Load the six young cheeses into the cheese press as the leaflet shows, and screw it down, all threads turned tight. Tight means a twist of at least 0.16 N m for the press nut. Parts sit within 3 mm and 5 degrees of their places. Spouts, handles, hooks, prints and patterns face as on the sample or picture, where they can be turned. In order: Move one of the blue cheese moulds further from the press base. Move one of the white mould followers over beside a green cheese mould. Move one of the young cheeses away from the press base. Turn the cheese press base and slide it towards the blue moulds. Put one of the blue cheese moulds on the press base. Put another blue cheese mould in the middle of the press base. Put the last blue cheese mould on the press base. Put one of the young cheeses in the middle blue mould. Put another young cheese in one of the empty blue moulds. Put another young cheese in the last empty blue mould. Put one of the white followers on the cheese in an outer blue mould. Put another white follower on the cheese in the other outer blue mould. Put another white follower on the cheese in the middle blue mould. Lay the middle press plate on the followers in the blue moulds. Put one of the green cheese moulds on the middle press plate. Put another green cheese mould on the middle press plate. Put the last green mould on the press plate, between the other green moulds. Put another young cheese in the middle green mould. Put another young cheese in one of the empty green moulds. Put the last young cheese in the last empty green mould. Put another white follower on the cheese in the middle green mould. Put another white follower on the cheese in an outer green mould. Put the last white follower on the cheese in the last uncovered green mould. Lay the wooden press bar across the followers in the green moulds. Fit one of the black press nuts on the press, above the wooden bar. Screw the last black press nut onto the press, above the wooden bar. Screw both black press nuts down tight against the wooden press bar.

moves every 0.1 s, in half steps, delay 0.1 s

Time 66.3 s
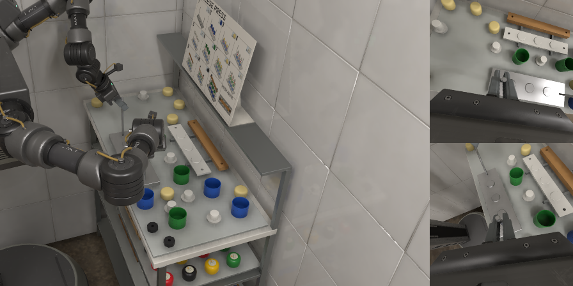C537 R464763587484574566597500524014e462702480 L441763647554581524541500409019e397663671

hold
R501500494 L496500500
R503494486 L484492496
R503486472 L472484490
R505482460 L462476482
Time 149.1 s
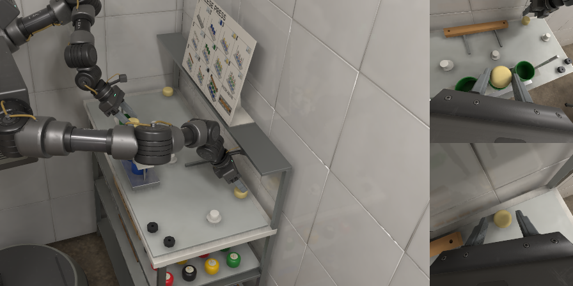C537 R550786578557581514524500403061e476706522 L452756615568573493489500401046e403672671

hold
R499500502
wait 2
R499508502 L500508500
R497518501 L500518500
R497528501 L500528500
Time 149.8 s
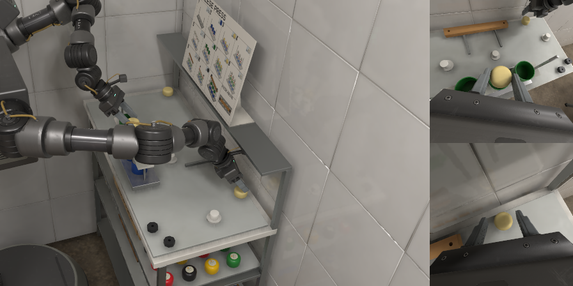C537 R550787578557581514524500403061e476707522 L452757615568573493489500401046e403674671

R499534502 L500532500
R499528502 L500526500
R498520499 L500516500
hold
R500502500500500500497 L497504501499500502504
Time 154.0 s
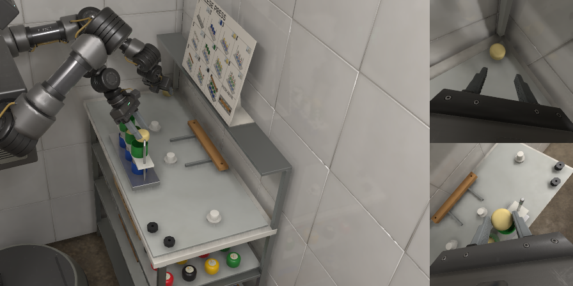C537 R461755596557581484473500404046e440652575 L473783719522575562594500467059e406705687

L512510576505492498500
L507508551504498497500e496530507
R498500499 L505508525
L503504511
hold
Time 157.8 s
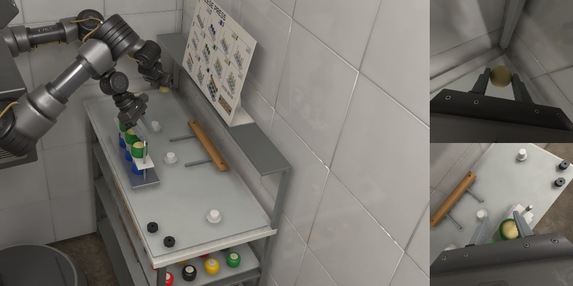C537 R472759597552584484472499404050e450658567 L471780719526573563592500461046e401701694

R605530489508500520500e576556420 L468448398500534500500e482410495
R599532475507500522497e573564412 L467452395499534502500e487418486
R592532458507500522500e565566405 L468452398499532502500e489418474
R584532442508500520500 L469454396499532502500e488426471
R575530429508500520500e541554404 L467452395499534502500e487436473
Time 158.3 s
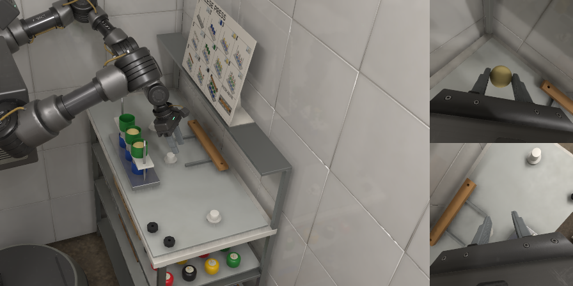C537 R497767592535593489472499404044e467672545 L463766693544573553577500436046e397680691

R567528420507498522500e532552404 L465452394499534502500e486434466
R559524413507498522500 L467450395500534500500e485426456
R553524410507500522497e515542420 L467452395500534500500e485434456
R551524407507500522500e513546428 L468452393499536502500e484444462
R549526406507500522500e509542444 L468454393499536502500e484452465
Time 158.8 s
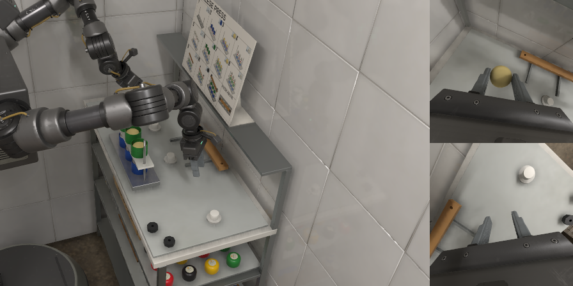C537 R514774570516599495472500404041e472684524 L454754666558573537554500416046e393663681

R547528409506500519500 L466460392499536502500e487458460
R542530416505500516500e508542475 L466470392499534502500
R535532428502500513500 L470488401500528500500
R526534446503500508500 L475508415500520500500
R517530468 L482530439500514500500
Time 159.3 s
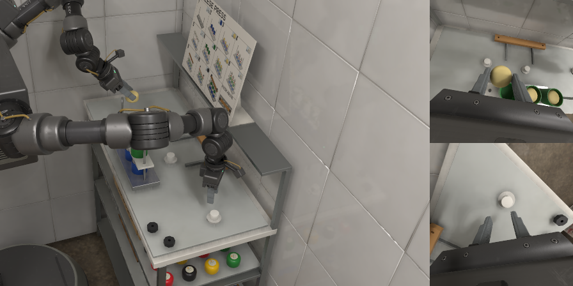C537 R524782549501600500472500404041e474694518 L446747640566573520529500404046e393656669

R507524486 L488544462
R502512501 L492542485499504502500
L496530495
L497516501
hold
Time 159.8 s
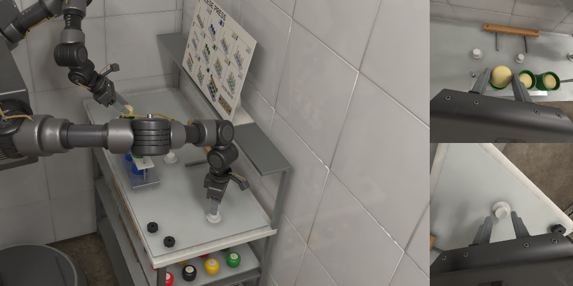C537 R526786546500600500472500404041e475696517 L444756633566574516524500403046e398662664

hold
hold
R500510500 L500508500
R500520500 L502518501
R499534502e505534498 L500528500
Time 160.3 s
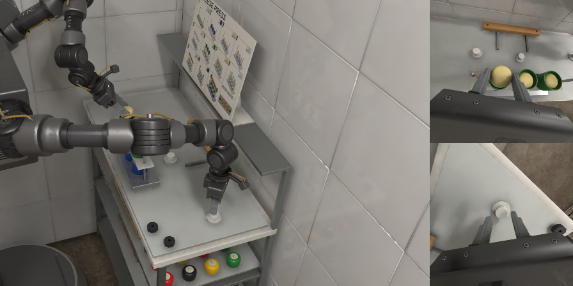C537 R526787546500600500472500404041e475697517 L444757633566573516524500403046e399663664

R501540503 L500530500
R500538500 L500524500
R500522500 L500516500
R499508502
L497504501
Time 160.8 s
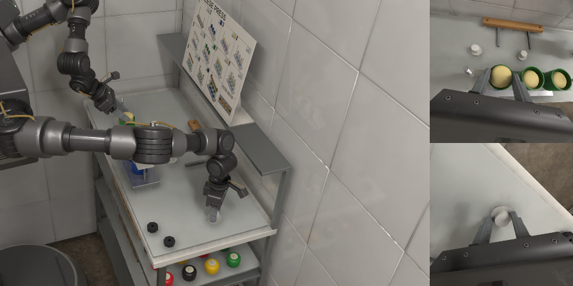C537 R526795546500600500472500404041e476703518 L444762633566573516524500403046e402667663

R500500500
L500502500500500500500
R500500500500500500497 L500502500500500500504
R499500502500500500496
hold
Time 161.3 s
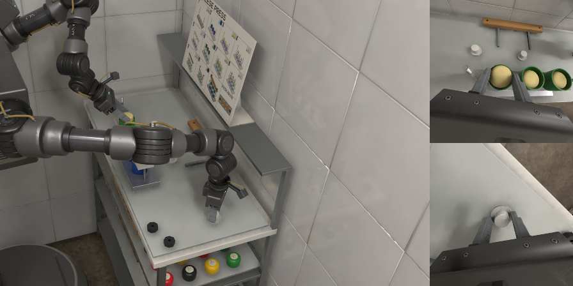C537 R526795547500600500472500404041e476704518 L444763633566573516524500403046e402667662

R500500500500500500497
hold
R500500500500500500497
hold
R500500500500500500497
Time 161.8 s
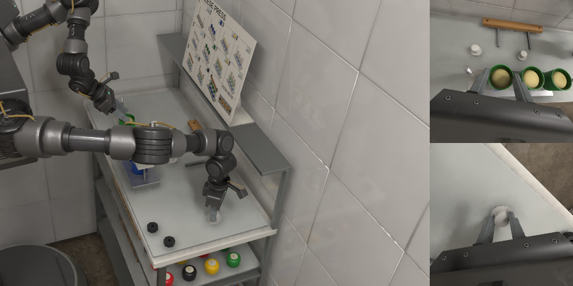C537 R526795547500600500472500404031e476704518 L444762633567573516524500403050e402667662

hold
hold
R502498501
R501488503 L500492500
R497474505 L502478501
R487458520 L509460505498500504500e475468523
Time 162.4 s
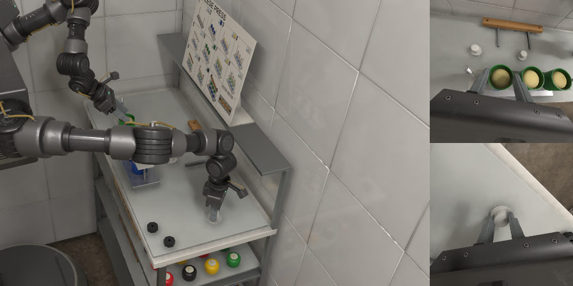C537 R526794547500600500472500404029e475702518 L444762633566573516524500403050e401666663

R474446541 L519452507498500508500
R463440567 L538466513497500514500
R454442584 L560492520493500521497
R450450591 L577520529491500531500
R448454592e494458542 L583538536490500536500
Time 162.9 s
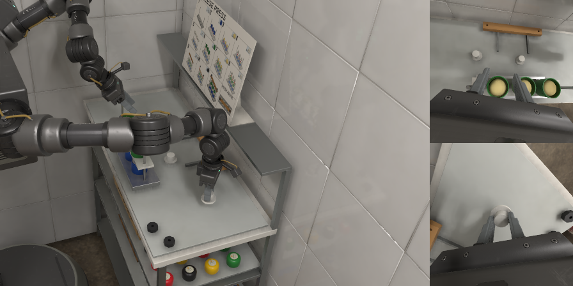C537 R517780561500600500472500404029e475694522 L454755636556581514524500403050e398666675

R441458587e492454545 L572548549490500537500
R432456584e490454542 L554552564491500538497
R424458578e487452538 L528550580491500538500
R418458575e485454537 L508550588490500537500
R414462570e486462536 L496556586490500536500
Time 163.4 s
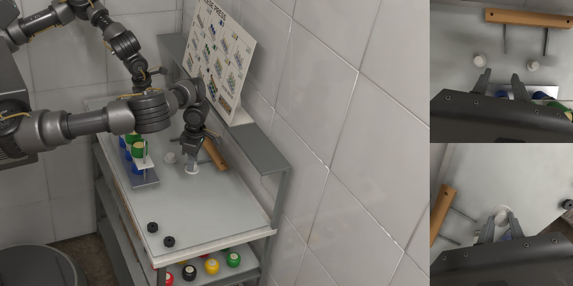C537 R501769583501600500472500404029e472681532 L468767651524597506524500403044e403680680

R413464568e482458538 L492562577491500534500
R410466564e481458542 L492564554495500527500
R406466559e481464542 L494560533497500519497
R402468558 L497546514
R402468558 L500530504499500502500
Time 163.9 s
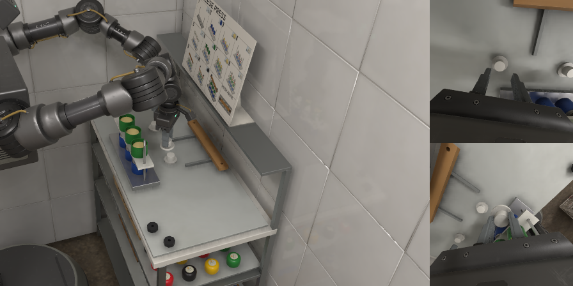C537 R478760600501600500472500404029e467672542 L467783666501600500524500403044e408692678

R403474556 L500514500500500500500
R409480554e473472556
R422490545e469466551
R439498536e475478543
R461508523 L498500499
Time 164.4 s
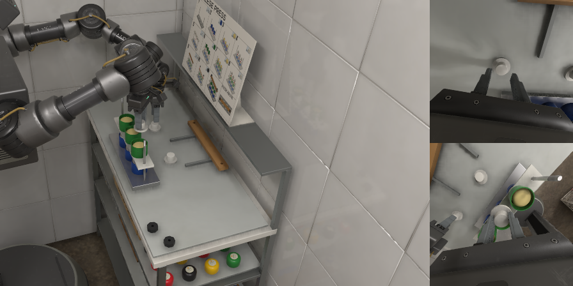C537 R455755613501600500472500404029e461666555 L467786667500600500524500403041e408694677

R483514511
R496512503
hold
hold
hold
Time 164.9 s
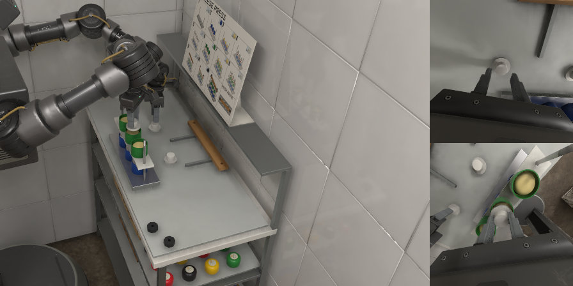C537 R452757615500600500472500404029e461667557 L467786666500600500524500403041e408694677

R498506499500500500495
R499512497
R501516498
R501518498
R499514497
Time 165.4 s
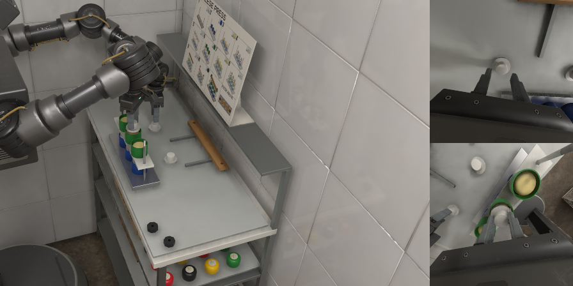C537 R452760615500600500472500404029e462669557 L466786666500600500524500403041e408694677

R498510499500500500510
R500504500
L500500500
hold
R500498500
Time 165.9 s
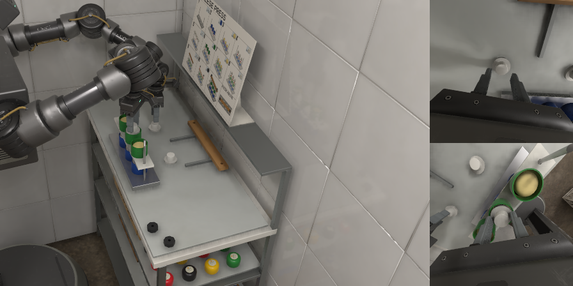C537 R452762615500600500472500404039e462670558 L466786667500600500524500403041e408694677

R500490500
R500478500
R504466500
R511462501
R528480503
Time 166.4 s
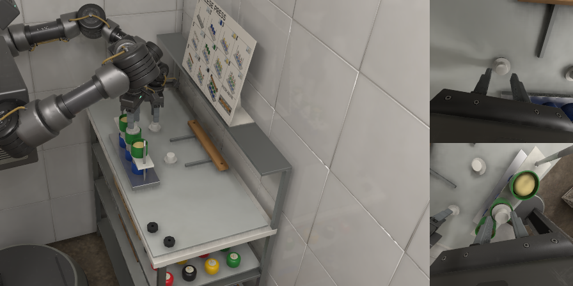C537 R453756615500600500472500404039e461666556 L466786667500600500524500403041e408694677

R545504505
R563534505
R573554507e516536513
R578568507e518546518
R577574508e518554521
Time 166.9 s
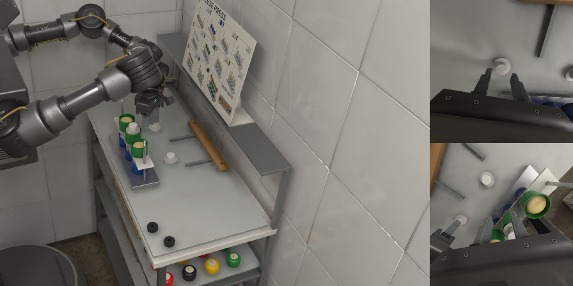C537 R469765616499600500472500404039e464673558 L467786667500600500524500403041e408694677

R572576508e516554522
R568574508e515558523
R555566506e511552522
R541558503
R523540503
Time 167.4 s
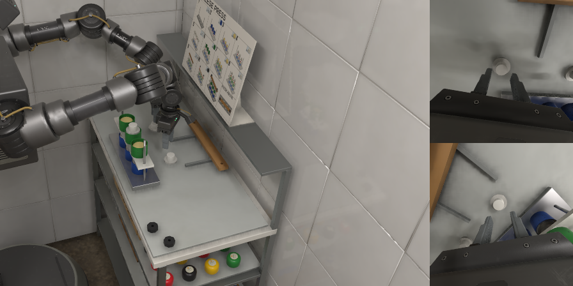C537 R484782618499600500472500404039e467687564 L467786667500600500524500403041e408694677

R510524503
R502512501
hold
hold
hold
R500508500
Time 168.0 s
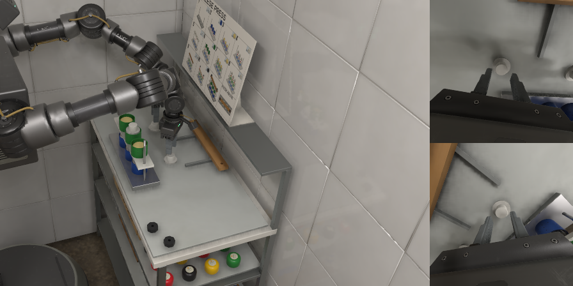C537 R485786618500600500472500404039e468689564 L466786666500600500524500403041e408694677

R500520500
R500534500
R502542501
R502536501
R500522500
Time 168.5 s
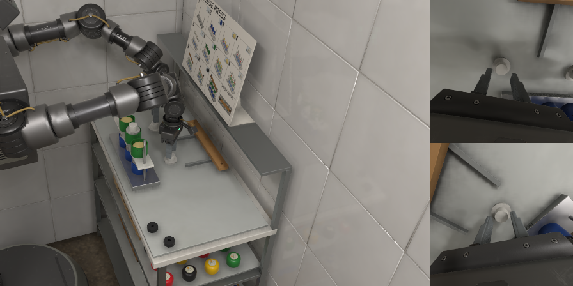C537 R486793618500600500472500404039e469695566 L466786666500600500524500403041e408694677

R500508500
hold
hold
R498500499500500500486
hold
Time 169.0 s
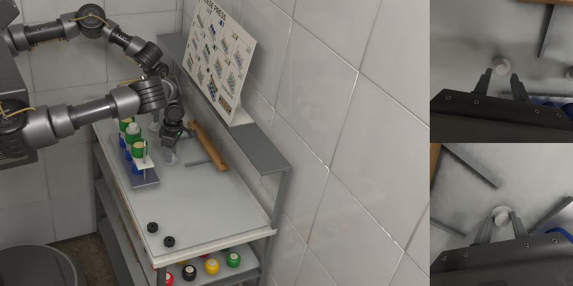C537 R486795618500600500472500404039e469696566 L466786667500600500524500403041e408694677

R500500500
hold
R500498500
R500488500
R500474500
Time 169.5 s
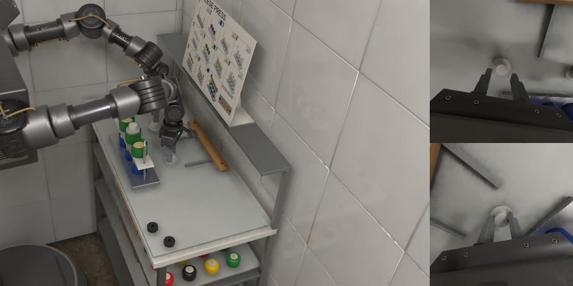C537 R486794618500600500472500404029e469695566 L466786667500600500524500403041e408694677

R498448499
R496426498
R493404496e485430485
R488394492
R480392483
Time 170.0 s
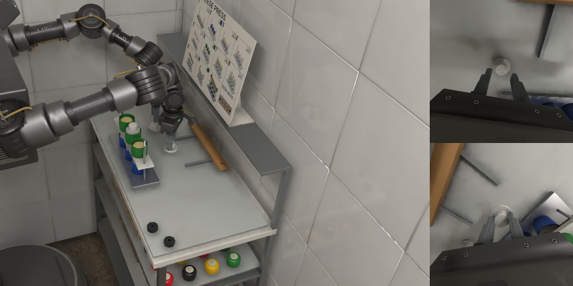C537 R485775617500600500472501404029e466682562 L466786667500600500524500403041e408694677

R468398474
R454422463
R441444453
R430472443e498466438
R424488438
